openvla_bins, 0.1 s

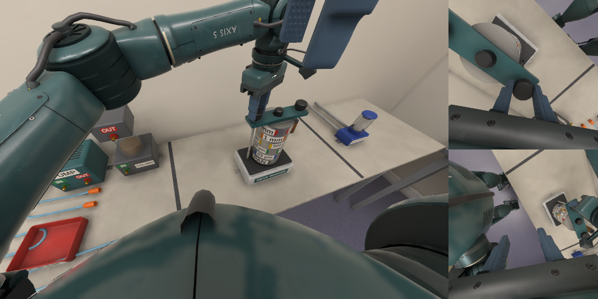R 65 -90 117, 0 64 77, -4 -77 64, 50. L 91 -104 418, 0 65 76, -71 54 -46, 33. Base. Head -7 50. Camera 551, 0 -64 -76

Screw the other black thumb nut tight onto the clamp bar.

128 128 128 128 128 128 115 128 128 128 127 156 160 63 128 128 128 128 128
